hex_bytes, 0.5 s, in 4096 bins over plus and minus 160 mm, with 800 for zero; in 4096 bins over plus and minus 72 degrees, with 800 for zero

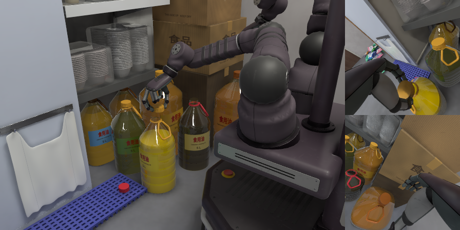R 356 353 1465, 0 100 0, -63 0 78, 114, tips 15 -24 137, 21 109 141, 4 109 141, -13 110 136, -28 111 118. L -76 518 1213, 0 100 0, 95 0 32, 41, tips 15 -10 140, 23 -65 141, 6 -67 141, -9 -36 58, -23 -36 52. Camera 912, -1 42 91, 100 2 0

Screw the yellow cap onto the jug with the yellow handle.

7FF7FF8008008008000008008008008008008008008008008008008008008008007FE793830800800800C65800800800800800800800800800800800800800800800
